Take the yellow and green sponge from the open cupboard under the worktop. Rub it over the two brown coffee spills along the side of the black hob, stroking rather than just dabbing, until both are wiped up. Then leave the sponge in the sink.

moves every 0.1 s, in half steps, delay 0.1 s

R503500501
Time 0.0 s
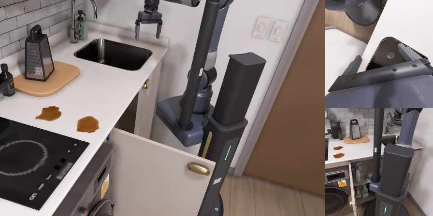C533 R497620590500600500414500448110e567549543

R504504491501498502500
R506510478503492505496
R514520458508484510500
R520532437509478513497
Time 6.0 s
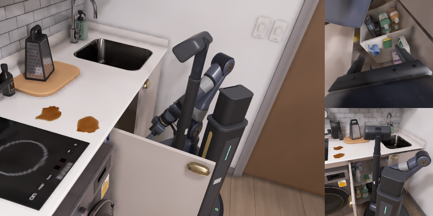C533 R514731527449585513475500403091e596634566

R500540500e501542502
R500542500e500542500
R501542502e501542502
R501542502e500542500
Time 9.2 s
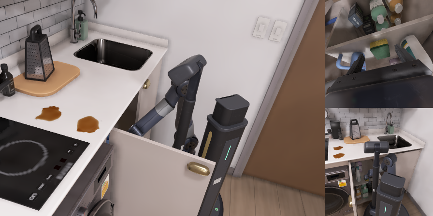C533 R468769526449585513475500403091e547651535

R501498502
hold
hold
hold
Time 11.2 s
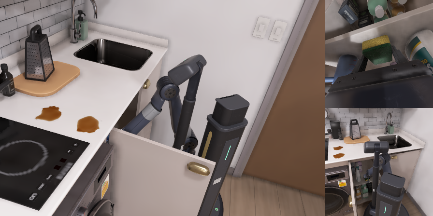C533 R455779530449585513475500403062e530658533

hold
hold
hold
hold
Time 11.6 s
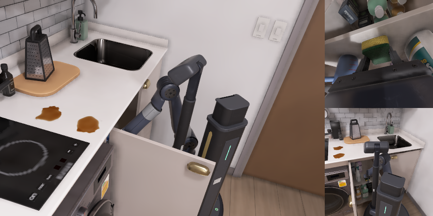C533 R455779529449585513475500403054e530658533

hold
R506486499500500500497
R514472497
R527456494498500501497
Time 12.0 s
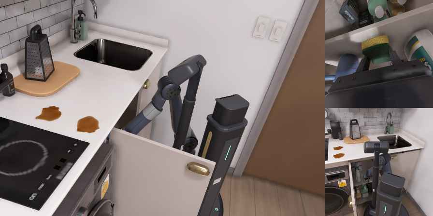C533 R457776529449585513475500403053e533656533

R541448491
R560446485500500500497
R574452482
R585454480500500500497
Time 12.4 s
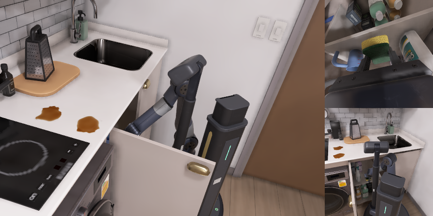C533 R469765526449585513475500403051e551650536

R587456484
R589452487500500500497
R587448493
R584446499502500499497
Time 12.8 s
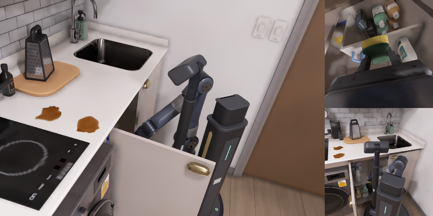C533 R489754523449585513475500403049e575649545

R583442502
R581440506500500500497
R579440507
R576440509500500500497
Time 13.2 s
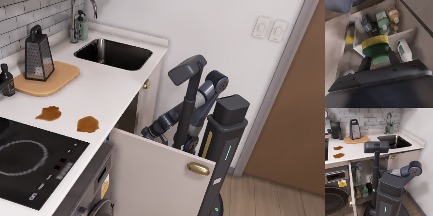C533 R509740524449585513476500403046e597656564

R569442510
R552456508499500498497
R532472505
R514486501502502499497
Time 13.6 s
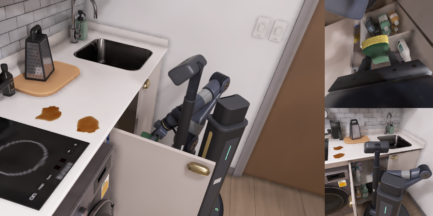C533 R519731525449585512476499403045e603665581

R504494500
R500498500500500500497
hold
R500500500500500500497
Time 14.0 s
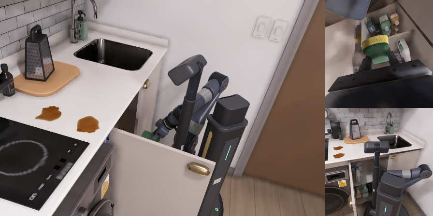C533 R519731525449585513476500403044e602665582

hold
R500496500500500500497
R500488500e500490500
R500480500500500500497e500478500
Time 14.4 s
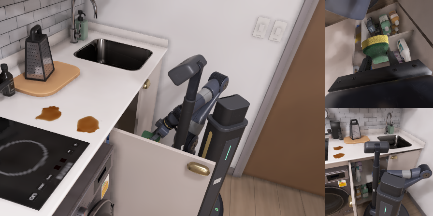C533 R519730525449585513476500403043e602664582

R500474500e500470500
R501468502500500500497e500464500
R501458502e500460500
R500452500500500500497e501458502
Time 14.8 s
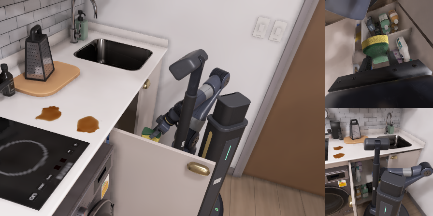C533 R519721525449585513476500403042e602657582

R500448500e501460502
R500452500500500500497e501460502
R500458500e500460500
R500460500500500500497e500460500
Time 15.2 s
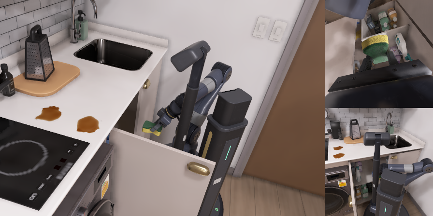C533 R519712525449585513476500403041e602648582

R500460500e500460500
R500460500500500500497e500460500
R500460500e500460500
R500460500500500500497e500460500
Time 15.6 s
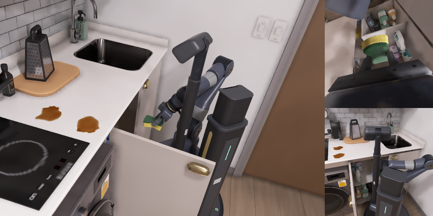C533 R519703525449585513476500403040e602639582

R500462500e500460500
R501462502500500500497e500460500
R501460502e500460500
R500460500e500460500
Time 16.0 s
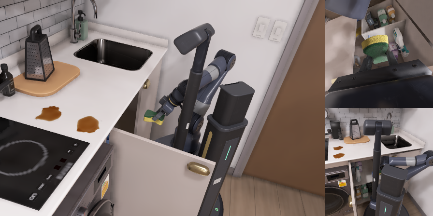C533 R519694525449585513476500403040e602630582

R500460500e500460500
R500458500500500500497e500460500
R500458500e500460500
R500462500e500460500
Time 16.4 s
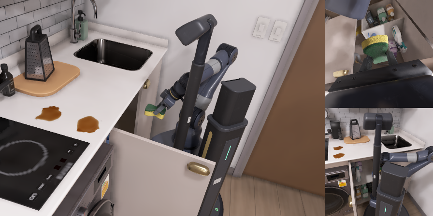C533 R519685525449585513476500403040e602621582

R501464502e500460500
R499460503e500458500
R498458501e500458500
R500458500e500460500
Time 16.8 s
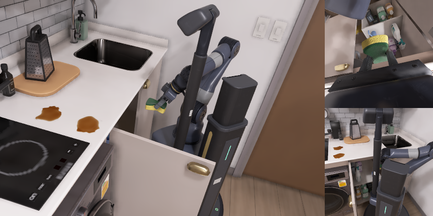C533 R519676525449585513476500403040e602612582

R500460500e499462503
R500460500e499462503
R500462500e498462501
R500462500e500462500
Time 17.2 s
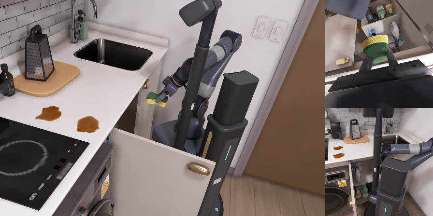C533 R519667525449585513476500403040e602604582

R501462502e501462502
R501462502e501460502
R500460500e498458501
R500462500e498458501
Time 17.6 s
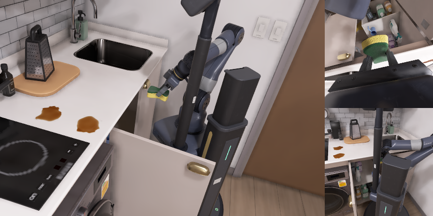C533 R519659525449585513476500403040e602595582

R500468500e499458498
R500476500e499464498
R501484502e500478500
R501492502e501492502
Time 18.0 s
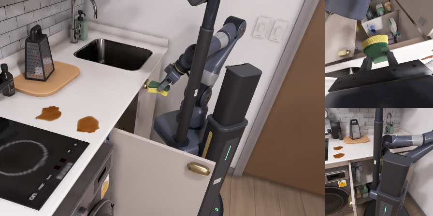C533 R519654525449585513476500403040e602588582

hold
hold
R488498491500496500500
R473498480500492500500
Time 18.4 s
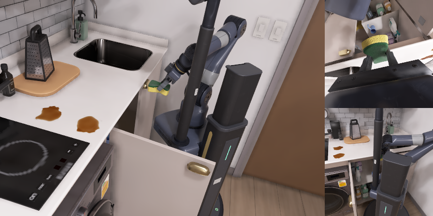C533 R518654524449585512478500402040e602587581

R452498463500486500500
R433498448500478500500
R422500442500474500500
R418500438498472501500
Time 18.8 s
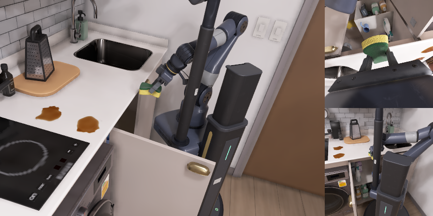C533 R505654514448585505491500400040e595579566

R417498436498472501500
R417498436501474502500
R418498438501474502500
R420498437498472501500
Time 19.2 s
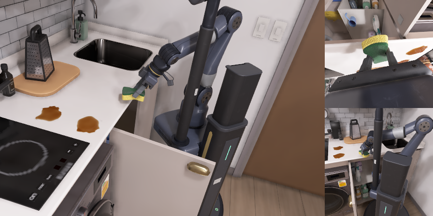C533 R487654500448585495511501401040e580572550

R420498437498472501500
R420498437498472501500
R420498437498474501500
R422500440500476500500
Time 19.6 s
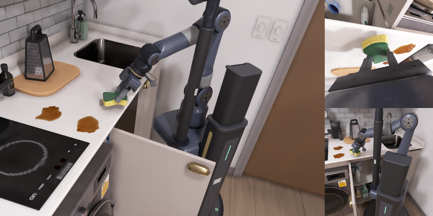C533 R469654486451585484531500405040e563572538

R430510447501480502500
R438520454499484503500
R450530463498490501500
R464532472498494501500
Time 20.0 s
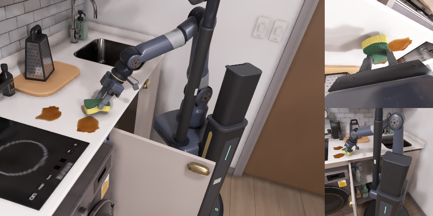C533 R455659476453585478543500410040e548574529

R476530481
R484524488
R493514495
hold
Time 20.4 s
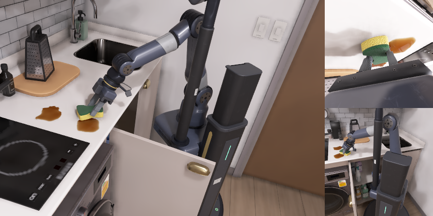C533 R451664472453585477544500410040e543576526

R500504500
hold
R502504499
R508502486
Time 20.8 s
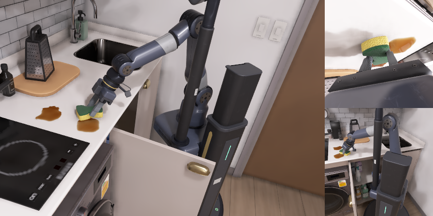C533 R450664472453585477544500410040e543576526

R517502468
R527502446
R536502432
R538502429
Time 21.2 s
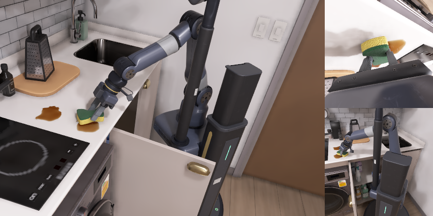C533 R455664462452585477544501410040e543577522

R538502431
R533502443
R522502461
R494502494
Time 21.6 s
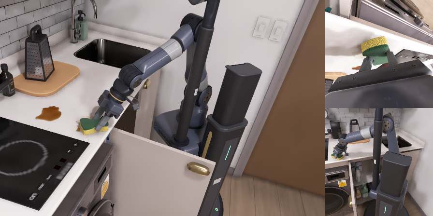C533 R461664449452585477544501410040e544578517

R468502529
R442502557
R429502571
R435502565
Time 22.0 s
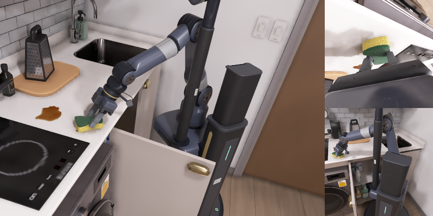C533 R450664459453585476544499410040e539579520

R454502548
R482502512
R510502476
R527502446
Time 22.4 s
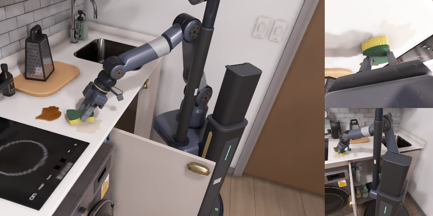C533 R445663461452585477544500410040e537580520

R536502432
R534502438
R524502452
R498502480
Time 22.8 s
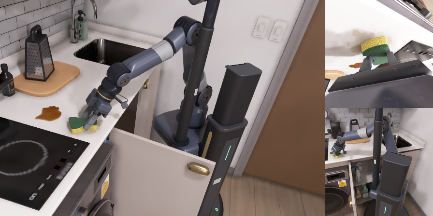C533 R450663448452585477544501410040e537581514

R470502507
R440502524
R419504535
R413502541
